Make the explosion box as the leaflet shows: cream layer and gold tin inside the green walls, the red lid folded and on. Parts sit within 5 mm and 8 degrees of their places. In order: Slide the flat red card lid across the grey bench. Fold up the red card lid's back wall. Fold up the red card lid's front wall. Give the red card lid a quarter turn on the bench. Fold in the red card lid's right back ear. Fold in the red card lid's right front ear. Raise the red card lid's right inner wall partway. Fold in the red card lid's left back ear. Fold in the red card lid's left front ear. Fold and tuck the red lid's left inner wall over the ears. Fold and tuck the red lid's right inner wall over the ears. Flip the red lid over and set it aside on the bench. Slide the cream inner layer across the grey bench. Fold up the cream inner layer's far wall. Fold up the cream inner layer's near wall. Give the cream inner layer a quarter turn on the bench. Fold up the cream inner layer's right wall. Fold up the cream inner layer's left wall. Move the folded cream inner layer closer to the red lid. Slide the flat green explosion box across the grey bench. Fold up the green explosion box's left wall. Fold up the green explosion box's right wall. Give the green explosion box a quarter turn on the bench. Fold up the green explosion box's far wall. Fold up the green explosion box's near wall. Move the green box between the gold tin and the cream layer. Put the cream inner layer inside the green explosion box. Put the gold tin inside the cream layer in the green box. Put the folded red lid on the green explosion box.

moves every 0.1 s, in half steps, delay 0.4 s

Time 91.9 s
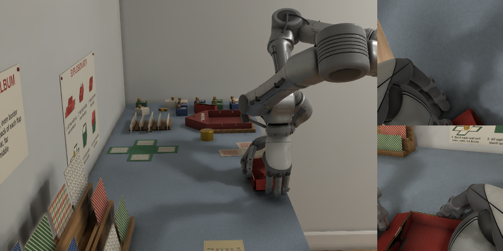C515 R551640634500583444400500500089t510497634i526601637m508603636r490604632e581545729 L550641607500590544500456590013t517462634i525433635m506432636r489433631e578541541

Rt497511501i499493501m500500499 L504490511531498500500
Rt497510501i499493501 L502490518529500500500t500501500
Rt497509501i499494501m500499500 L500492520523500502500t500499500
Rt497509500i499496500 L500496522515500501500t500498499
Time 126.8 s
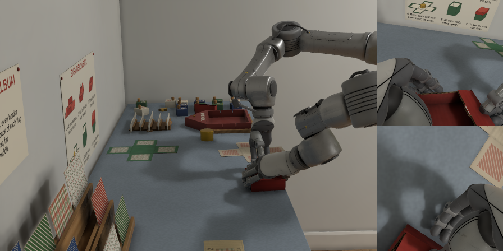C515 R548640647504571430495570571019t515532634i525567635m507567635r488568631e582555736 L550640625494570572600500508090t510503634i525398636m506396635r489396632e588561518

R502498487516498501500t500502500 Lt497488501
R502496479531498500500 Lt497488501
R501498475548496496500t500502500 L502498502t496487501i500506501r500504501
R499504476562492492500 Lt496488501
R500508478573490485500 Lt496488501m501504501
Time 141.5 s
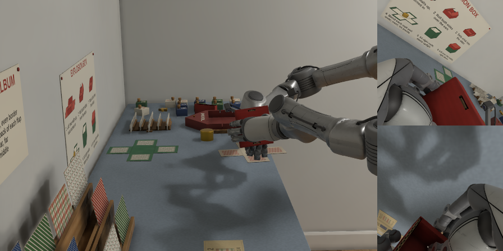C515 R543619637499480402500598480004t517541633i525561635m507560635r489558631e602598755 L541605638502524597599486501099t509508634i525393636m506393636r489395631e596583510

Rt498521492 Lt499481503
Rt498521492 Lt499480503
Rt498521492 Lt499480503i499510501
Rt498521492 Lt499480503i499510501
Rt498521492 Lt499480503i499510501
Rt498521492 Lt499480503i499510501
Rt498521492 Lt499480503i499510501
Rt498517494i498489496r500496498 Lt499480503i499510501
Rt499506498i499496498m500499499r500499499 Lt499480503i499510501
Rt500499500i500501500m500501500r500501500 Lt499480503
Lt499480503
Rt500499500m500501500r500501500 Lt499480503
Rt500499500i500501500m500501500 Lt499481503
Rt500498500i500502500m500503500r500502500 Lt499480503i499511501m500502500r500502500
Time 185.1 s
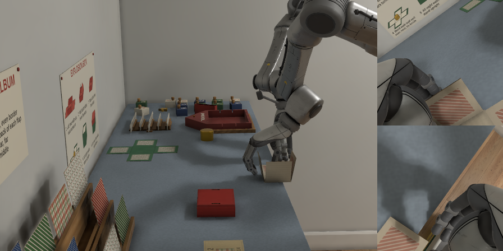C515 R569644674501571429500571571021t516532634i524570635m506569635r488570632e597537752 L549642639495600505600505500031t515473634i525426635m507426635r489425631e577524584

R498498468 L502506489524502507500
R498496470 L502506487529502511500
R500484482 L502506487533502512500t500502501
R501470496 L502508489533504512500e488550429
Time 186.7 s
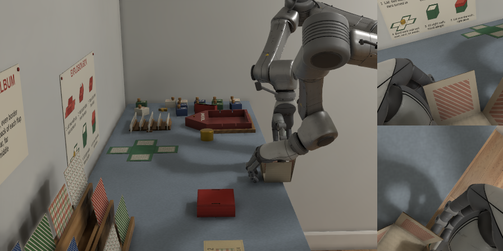C515 R565629659500571430500570571021t516532634i525569635m506569636r488570632e592529741 L550643637485589543599517500030t515472634i525426635m507426635r489425631e574538560

R496514458e476508462
R497520464
R499524474 Lt499505501
R500524482
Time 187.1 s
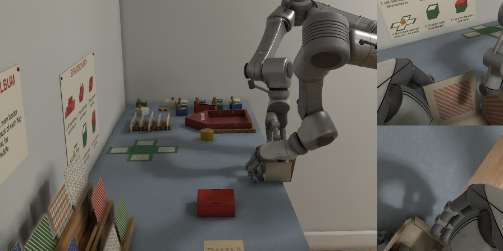C515 R560628649500571430500570571021t516532634i525569635m506569636r488570632e587530734 L550643637485589543599517500030t515472634i525426635m507426635r489425631e574538560

R500524490
R500520492
R501516494
R502512498 L500508498
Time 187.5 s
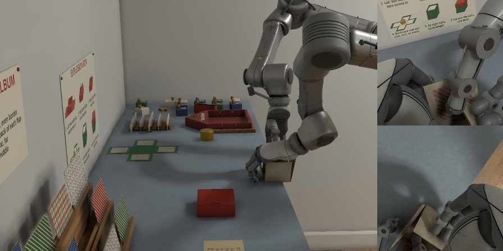C515 R559632644500571430500570571020t516532634i525569635m506569635r488570632e584532728 L550643637485589543599517500030t515472634i525426635m507426635r489425631e574538560

R502508500 L496496499t499506501
R502506500i500502501 L491482498
R502506500 L494460501496500501500
R504506497i500504501m501502500 L498444502493498493500t501496500i500502500m500502500r500501500
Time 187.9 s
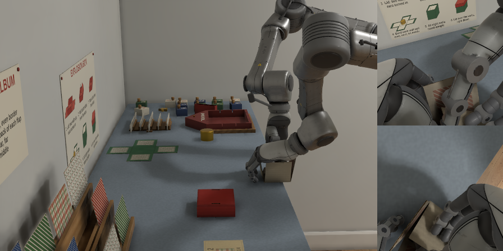C515 R559636643500571429500571571020t516532634i525568635m506569635r488570632e582534726 L550642637485589543599517500030t515472634i525426635m507426635r489425631e574538560

R505506493i500506502 L496450503496500468500t502490499i500505500m500505500r500504500e529414513
R504510487i501509503 L490462502503500444500t502488499i500505500e538402525
R503518485i501511504m500506503 L487468505509498453500t502489499i500505500m500505500r500504500
R504524487i501515504m500507503 L490472510t502490499i500505500m500505500r500504500
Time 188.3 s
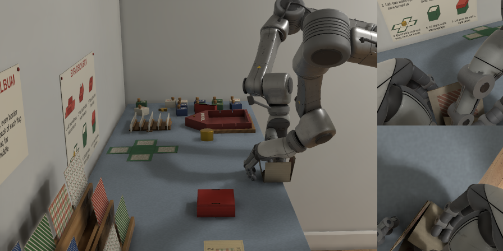C515 R558637643500571430500570571017t516532634i524564634m506567634r488570632e582534726 L548638636485590541599516500038t514480635i525426635m507426635r489425631e576531560

R505526485i502517505 Lt502490499i500505500m500505500r500504500
Rt500503500i502520506m500509504 Lt502490499i500505500m500505500r500504500
R507524482t500502500i502519506m500509504 Lt502490499i500506500m500505500r500504500
R503506493t500501500i500501500m500499500 L502498500t501494500i500506500m500505500r500504500
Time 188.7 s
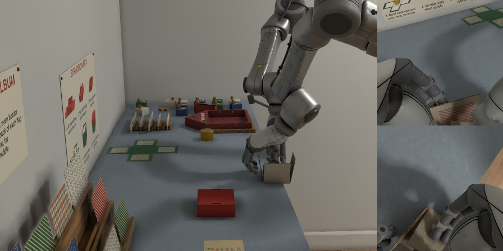C515 R558637643499571430500570571015t515530634i524559632m507565633r488570632e582534726 L547633635510591541599489500027t514474635i525432636m507431635r489430631e581518562

R504494499i501500500 L500502498500500492500t501495500i500506500m500505500r500504500
R502486502i500499500m500497499 L495504497499500484500t501495500i500506500m500505500r500505500e504486532
R501476504i500498500 L499508496498502478500t501495500m500505500r500505500e509476553
R502472508 L490502500500500482500t501495500m500504500r500505500e512472569
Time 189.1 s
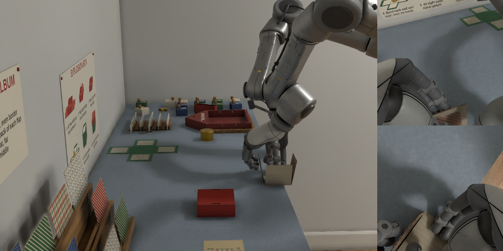C515 R559640641500571430500570571023t516532634i525572636m506572636r488570632e581536724 L547631637511590542599488500008t516463635i525439636m507438635r489435631e581517564

R502470510i500498499 L482492504503500493500t500497499i499503499m500501499r500506500e509480555
R503468514 Lt501492497i499506498m500502498r500508500e503494526
R504468518 Lt501487495i498508497m499503498
R502470522 Lt501485494i498509496r500502499
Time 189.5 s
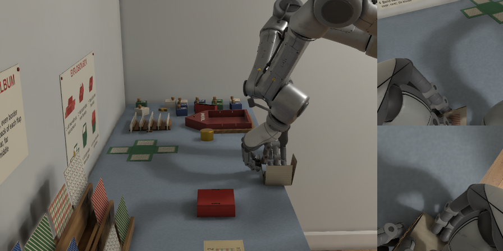C515 R559637642500571430500570571021t516532634i525571636m506569635r488570632e582534725 L547633636522589541597476500000t517459635i525444636m507443636r489440631e583512573

R502480530 Lt501484494i498510496m500503498r500502499
R501488536 Lt501485495m500503499
R502494538 Lt501485495r500502499
R501498536 Lt501485495
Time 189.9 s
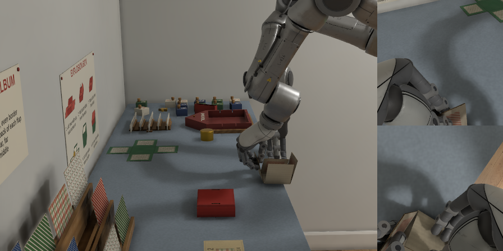C515 R559631645500571429500571571021t516532634i525569635m506569635r488570632e585531730 L544632637523588542597475499000t517458634i525445636m506445635r489447632e584510577

R502500522 Lt501485495i497509497r500503499
R504500507500500500500 Lt501485495r500502499
Lt501485495
R502498498 Lt501485494r500502499
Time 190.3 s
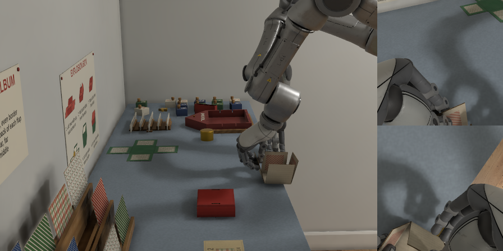C515 R559628653500571429500571571021t516532634i525569635m506569635r488570632e589531737 L544632637523588542597475500000t517458634i526445636m506445635r489446632e584510577

Lt501484495
Lt501484495
L506502499t501485495
R502498498 L508502498t501485495
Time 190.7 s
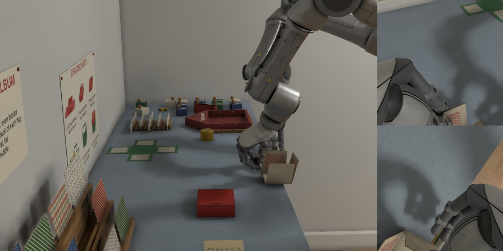C515 R559629655500571429500571571021t516532634i525569635m506569635r488570632e590531738 L544632637523588542597475500000t517458635i524446636m506445635r489446631e584510577

Lt501485495
Lt501485494
Lt501485494
Lt500485495
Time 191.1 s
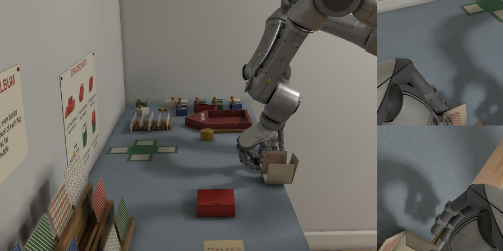C515 R559629655500571429500571571021t516532634i525569635m506569635r488570632e590531738 L544632637523588542597475500000t517458635i524445636m506445635r489446631e585510577

R501488496502498500500e498492490 Lt500485495
R498468490508492500500 Lt500484495
R498452500515490501500 L497500496t500484494i499508497m500502499
R502448528516494501500 L478500494t500484494
R507458544521492504500t499496500i500504500m500504500r501504500 L453500489502502500500t500485495
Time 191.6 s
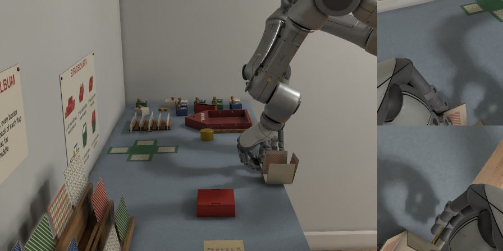C515 R559628655501571430500570571021t516532634i525569635m506569635r488570632e590530738 L544632637523588542597475500000t517459635i524446636m506445635r489446631e585510577

R507474527528480509500t499493500i500507500m500508500r501507500 L430500486502504500500t500485494i498507497
R507484505535468513500t498490500i500510500m500511500r500510500 L412500479502506500500t500484494
R507488496540462514500t498489500i500511500m500511500r500511500 L405498476502506500500t500484495
R510488498540462514500t498489500i500511500m500511500r500511500e488456421 L416498478t500484494i499505498
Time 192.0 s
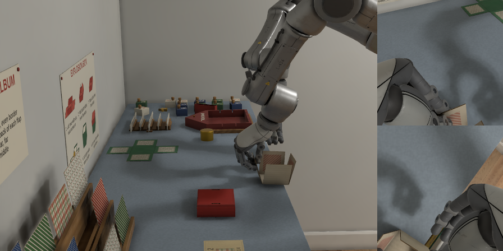C515 R559619660503579438494562578022t515531634i525570635m506569635r488570632e593522737 L539632637523588542597475499000t517459635i525446635m506445635r489446632e581517566

R512486498540460514500t498489500i500511500m500511500r500511500 L438498488502502502500t500484494
R514486497540460516500t498489500i500511500m500511500r500511500 L464498495t500484494
R512488500540460516500t498489500i500512500m500511500r500511500 Lt500484494
R512490500536464515500t498488499i500512500m500511500r500511500 L498496500500500502500t500491497i499503499m500501499r500501499
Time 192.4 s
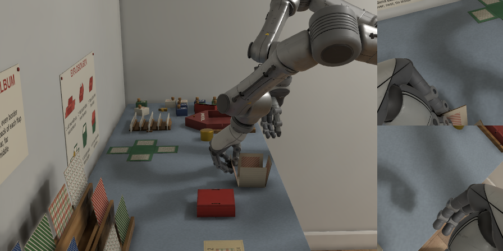C515 R560617662507592462469538587047t513519634i525583635m506583635r489583632e592513725 L521632632526588541596474495000t517460635i525447635m506446635r489446632e576537549

R510492500529472513500t498488499i500511500m500511500r500511500 L502498502t500499500i500500501m500501500r500501500
R508494500520482508500t498489499i500510500m500511500r500511500 Lt500501500i500499500m500499500r500499500
R504498499511490504500t498489500i500509500m500511500r500511500 Li500499500
Rt498489498i500511498m500511498r500511498 Lt500501500m500498500r500498500
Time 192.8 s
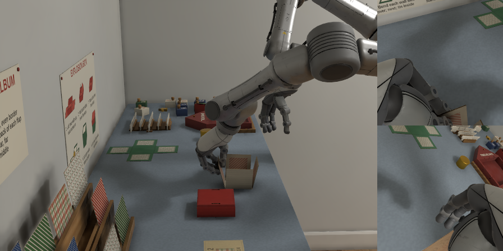C515 R562615662502600493440507579079t511504634i525599635m507599635r489599632e591506709 L516632631526588541597475494000t517460635i525447635m506446634r489446631e575542548

Rt499489496i500511496m500511496r500511496 Li500499501m500498500r500498500
R502498502t499489495i500511495m500511495r500511495 Lt499504500i500496501m500495500r500495500
Rt499491495i500509495m500510495r500510495 Lt499507499i499490500m500491500r500492499
Lt499507500i500485501m500489501r500492499
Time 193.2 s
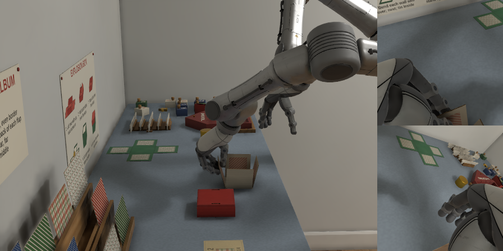C515 R563614663500600500435500576103t509490633i525612634m507612634r489613631e591504703 L516632632525587541597475494001t516462635i525445636m506444635r489445632e575542548

R502500502r500503498 L500496502t499504500i500488500r500491500
R503500504 Lt500501500i500495499
Lt500498500m500499500
hold
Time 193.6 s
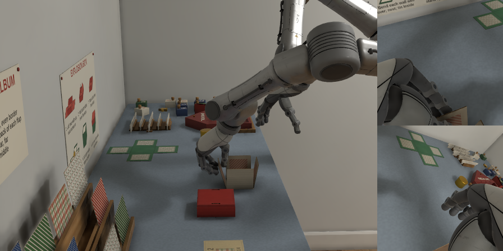C515 R563614663500600500435500576103t508480627i525622629m507623629r489624626e591504703 L516632632525588541597475494015t516467634i524437636m506436635r489438631e575542548

hold
L500488498
R502498500 L496478493
L493464485
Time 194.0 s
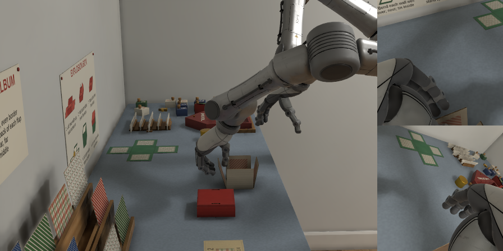C515 R563614663500600500435500576103t508479627i525623629m507624629r489624625e591504703 L516632632525588541597475494019t516467635i524432635m506432635r489432631e575542548

L490454480e509486484
L487446476
L491446473500498500500t500501500i500499500m500499500r500498500
L515464462499484494500
L545484452499468486500r500499500
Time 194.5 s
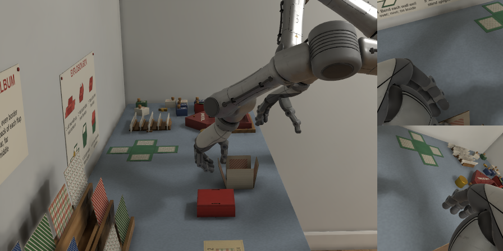C515 R563614663500600500435500576103t508479627i525623629m507624629r489624625e591504703 L514626629525588541597475495019t516467635i524432635m506432635r489432631e577539545

L571494439500454478500
L587498425501444473500
L594500420500440471500
L594500420500440469500e545466450
